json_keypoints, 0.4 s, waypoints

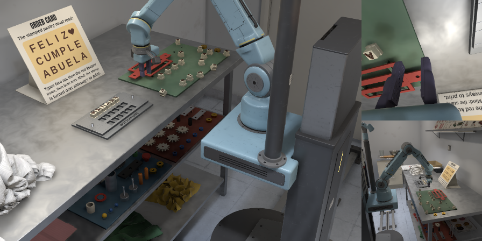R 537 43 918, 0 0 -100, 10 100 0, 27. Base. Camera -457 1304 1739, 46 -70 -55, -84 -54 -1
{"arm": {"points": [537.5, 42.5, 1037.8, 535.0, 19.5, 917.7, 539.5, 66.3, 917.9]}, "base": [0.0, 0.0, 0.000]}

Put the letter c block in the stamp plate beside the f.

{"arm": {"points": [536.0, -76.5, 1037.8, 519.2, -92.0, 917.7, 553.5, -59.9, 917.9]}}
